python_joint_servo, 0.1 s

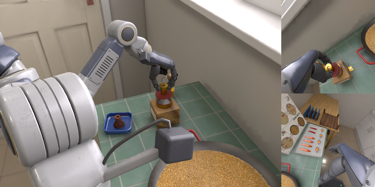R joints -54 83 66 108 -97 -87 44, 459 -257 279, 25 18 -95, -2 -98 -19, 96, tips 15 -12 123, 21 106 124, 4 106 125, -13 107 122, -28 104 102. L joints -8 38 36 98 -14 -92 -17, 536 347 152, 0 0 -100, -95 -30 0, 21, tips 15 -29 124, 24 -64 125, 6 -66 125, -10 -42 56, -22 -41 51. Torso joints 572. Base. Camera 481 -351 633, -3 81 -58, 100 -3 -8
right.servo_j([-0.951, 1.443, 1.145, 1.878, -1.698, -1.521, 0.770])
right.gripper.move(0.096)
right.move_thumb(0.015, -0.012, 0.123)
right.move_index(0.021, 0.106, 0.124)
right.move_middle(0.004, 0.106, 0.125)
right.move_ring(-0.013, 0.107, 0.122)
right.move_little(-0.028, 0.104, 0.102)
left.servo_j([-0.132, 0.662, 0.623, 1.708, -0.248, -1.605, -0.294])
left.gripper.move(0.021)
left.move_thumb(0.015, -0.029, 0.124)
left.move_index(0.024, -0.064, 0.125)
left.move_middle(0.006, -0.066, 0.125)
left.move_ring(-0.010, -0.042, 0.056)
left.move_little(-0.022, -0.041, 0.051)
torso.move(0.572)
base.move(0.000, 0.000, 0.000)

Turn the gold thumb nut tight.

left.servo_j([0.036, 0.719, 0.611, 1.608, 0.060, -1.750, -0.763])
left.gripper.move(0.006)
left.move_thumb(0.015, -0.045, 0.119)
left.move_index(0.023, -0.056, 0.122)
left.move_middle(0.006, -0.056, 0.122)
left.move_ring(-0.010, -0.043, 0.056)
left.move_little(-0.022, -0.042, 0.051)
base.move(0.000, 0.000, 0.001)
